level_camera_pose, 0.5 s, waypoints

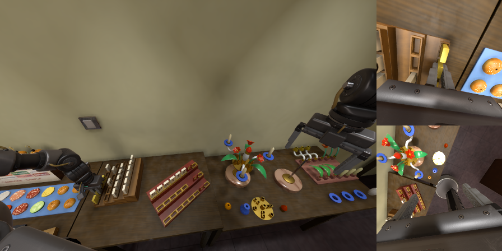R 372 307 239, 0 100 0, 65 0 -76, 110. L -500 720 317, 0 100 0, -99 0 -15, 10. Camera 774, 0 62 78, 100 0 0
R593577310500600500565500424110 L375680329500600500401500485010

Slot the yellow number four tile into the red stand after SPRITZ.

L377657330500600500401500486000
